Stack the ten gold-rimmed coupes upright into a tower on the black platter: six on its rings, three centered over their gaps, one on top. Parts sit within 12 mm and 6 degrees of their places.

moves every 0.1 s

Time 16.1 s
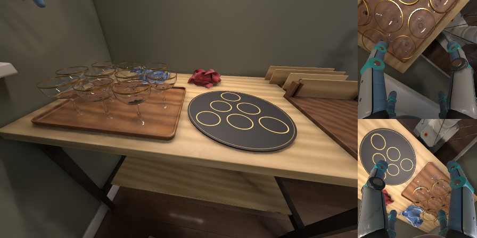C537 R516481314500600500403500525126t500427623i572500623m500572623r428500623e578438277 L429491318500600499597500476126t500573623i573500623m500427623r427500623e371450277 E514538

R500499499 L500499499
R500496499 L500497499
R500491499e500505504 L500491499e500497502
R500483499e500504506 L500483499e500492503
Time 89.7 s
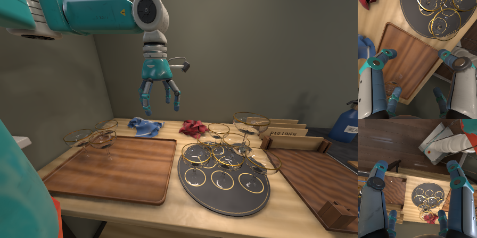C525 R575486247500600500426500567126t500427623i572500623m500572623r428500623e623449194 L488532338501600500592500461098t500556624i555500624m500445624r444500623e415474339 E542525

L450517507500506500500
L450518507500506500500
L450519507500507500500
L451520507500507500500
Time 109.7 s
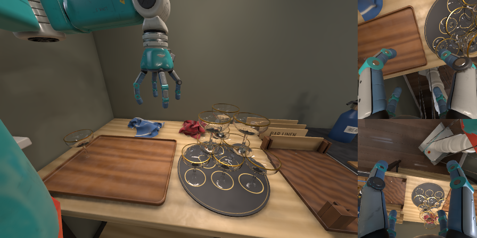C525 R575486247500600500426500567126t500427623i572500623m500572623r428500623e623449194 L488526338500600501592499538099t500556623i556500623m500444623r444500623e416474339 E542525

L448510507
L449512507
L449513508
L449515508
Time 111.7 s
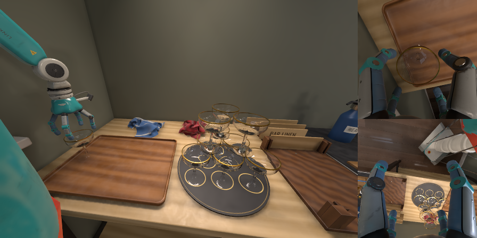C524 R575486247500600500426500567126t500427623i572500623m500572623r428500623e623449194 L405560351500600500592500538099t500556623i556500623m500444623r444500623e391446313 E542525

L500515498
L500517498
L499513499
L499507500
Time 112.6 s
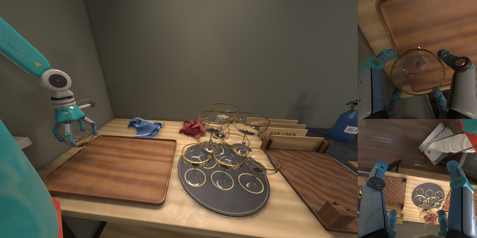C524 R575486247500600500426500567126t500427623i572500623m500572623r428500623e623449194 L405567351500600500592500538092t500553624i553500623m500448623r448500623e390451316 E542525

Lt500494500
Lt500503500i496500500m500504500r504500500
Lt500501500r504500500
Lt500495500i491500500m500509500r509500500
Lt500490500i485500499m500515499r515500499
hold
L500496499m500514498r515500498
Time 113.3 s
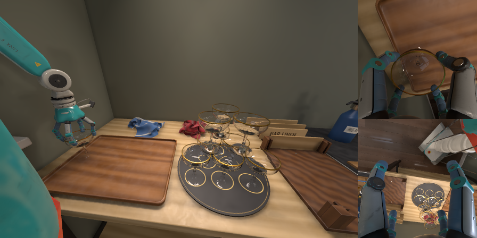C524 R575486247500600500426500567126t500427623i572500623m500572623r428500623e623449194 L405567351500600500592500538085t500551624i549500624m500453624r452500624e390451315 E542525

L500492499
L503485499
L508478499
L515471498
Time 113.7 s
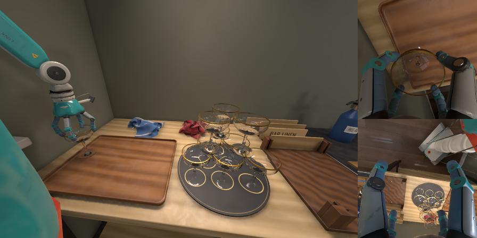C524 R575486247500600500426500567126t500427623i572500623m500572623r428500623e623449194 L407560350500600500592500538085t500551624i549500624m500453623r452500623e391447314 E542525

L525465496499500499500
L533462495e501483488
L538462495
L539464495
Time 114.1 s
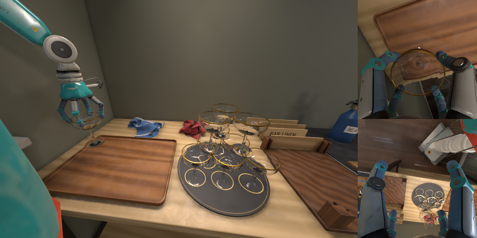C524 R575486247500600500426500567126t500427623i572500623m500572623r428500623e623449194 L420547349500600500592500538085t500551624i549500624m500453623r452500623e392439309 E542525

L540465494
L541465495
L541466495
L542467494
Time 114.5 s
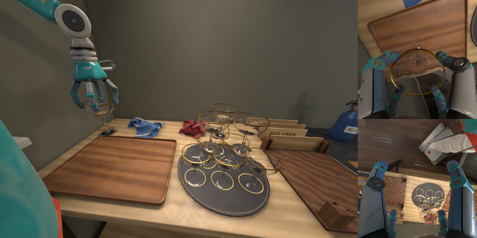C524 R575486247500600500426500567126t500427623i572500623m500572623r428500623e623449194 L440531347500600500592500538085t500551624i549500624m500453623r452500623e392437308 E542525

L543467495500500500500
L543468495
L544469495
L545471494
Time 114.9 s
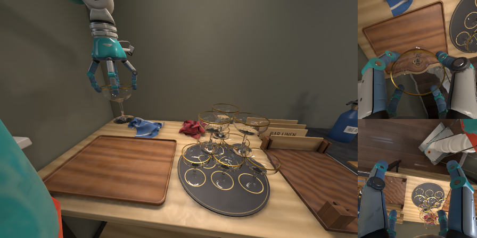C524 R575486247500600500426500567126t500427623i572500623m500572623r428500623e623449194 L459517345500600500592500539085t500551624i549500624m500453623r452500623e393446315 E542525

L545474495
L547476495e533549544
L549479495e545538541
L550481494e551526535
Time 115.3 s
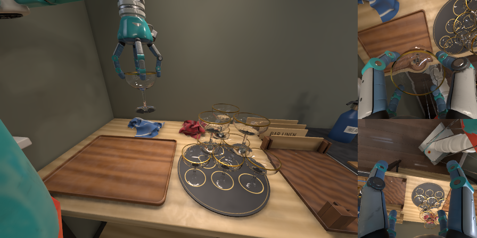C525 R575486247500600500426500567126t500427623i572500623m500572623r428500623e623449194 L480508343500600500592500539085t500551624i549500624m500453623r452500623e406465333 E542525

L550484493e554513528
L550486493e554499521
L551489494e551490515
L552491494e551490511
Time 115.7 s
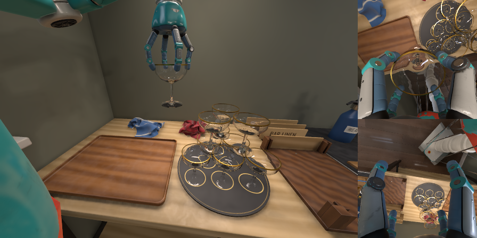C525 R575486247500600500426500567126t500427623i572500623m500572623r428500623e623449194 L503503340500600500592500539085t500551624i549500624m500453623r452500623e429467343 E542525

L552494493e550490507
L552496493e551492503
L552498494e551499500
L552500494e550502497
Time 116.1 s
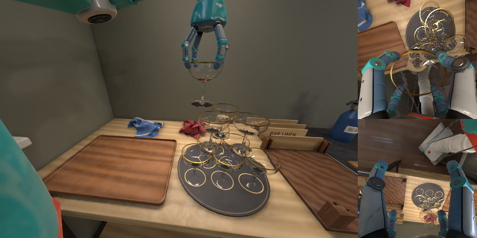C525 R575486247500600500426500567126t500427623i572500623m500572623r428500623e623449194 L526502338500600499592500538085t500551624i549500624m500453623r452500623e452464345 E542525

L550503494e550501493
L544503494
L534503495
L522501497
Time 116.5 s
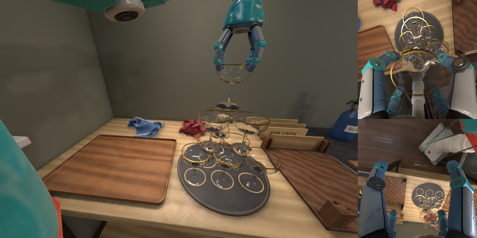C525 R575486247500600500426500567126t500427623i572500623m500572623r428500623e623449194 L543504336499600500592501538085t500551624i549500624m500453623r452500623e471464341 E542525

L508500498
hold
hold
L499498499
L500499499
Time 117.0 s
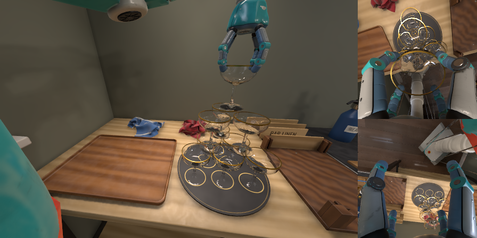C525 R575486247500600500426500567126t500427623i572500623m500572623r428500623e623449194 L544504336500600500592500538085t500551624i549500624m500453623r452500623e473464341 E542525

L499503500
L498507500
L498508500
L499507500
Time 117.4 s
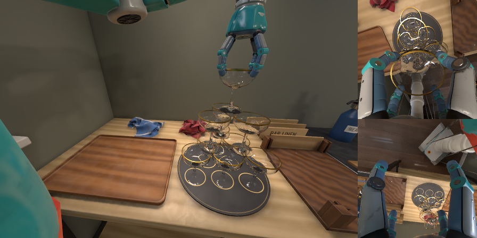C525 R575486247500600500426500567126t500427623i572500623m500572623r428500623e623449194 L544507336500600500592500538085t500551624i549500624m500453623r452500623e473465341 E542525

L500505500
L500503499
L499501499
hold
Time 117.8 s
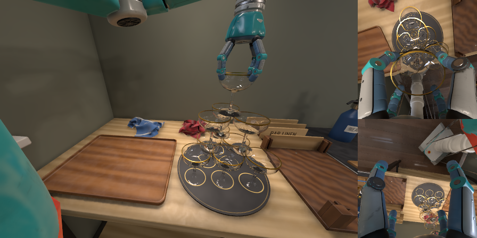C524 R575486247500600500426500567126t500427623i572500623m500572623r428500623e623449194 L544509336500600500592500538085t500551624i549500624m500453623r452500623e473467341 E542525

hold
Lt500494499i489499499m501510499r511499499
Lt500498500i496500500m500503500r504500500
Lt500501500i501500500m500499500r499500500
Lt500502500i502500500m500498500r498500500
Lt500503500i503500500m500497500r497500500
Lt500504500i504500500m500496500r496500500
L499499499t500507500i508500500m500490500r491500500
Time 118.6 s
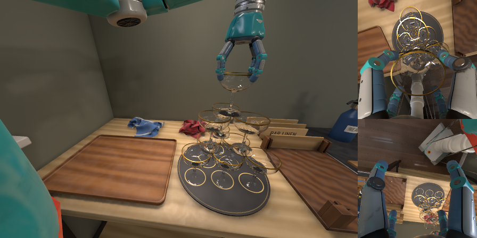C525 R575486247500600500426500567126t500427623i572500623m500572623r428500623e623449194 L544509336500600500592500538091t500554623i551500623m500450623r449500623e472467341 E542525

Lt500505500
Lt500502500m500494500
hold
hold
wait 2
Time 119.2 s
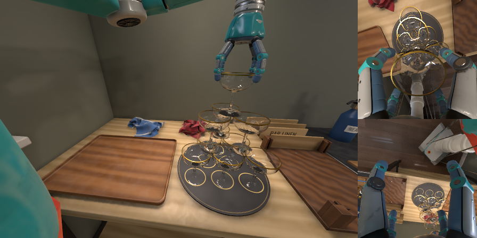C525 R575486247500600500426500567126t500427623i572500623m500572623r428500623e623449194 L544510336500600500592500538105t500559623i558500623m500441623r441500623e472467341 E542525

L499493499
L499488499
L500482499
L498478498
